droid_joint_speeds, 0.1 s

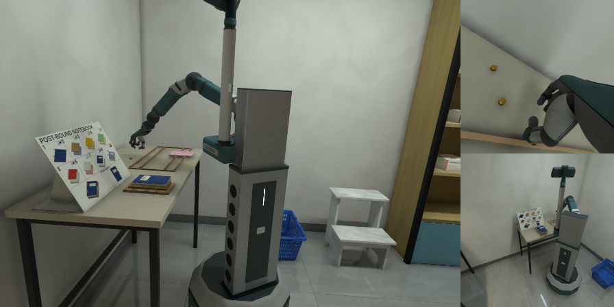R joints -38 56 79 9 -1, 600 438 51, 0 0 -100, 79 62 0, 16, tips 17 25 107, 17 69 108, 6 44 74. Torso joints 637. Base. Camera -1122 718 477, 85 -46 -25, -47 -88 6

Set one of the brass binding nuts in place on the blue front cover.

[0.00, 0.00, 0.00, 0.00, 0.00, 0.84, 0.000, 0.000, 0.000, 0.000, 0.000, 0.000, 0.000, 0.000, 0.000, 0.000, 0.147, 0.003, 0.48]
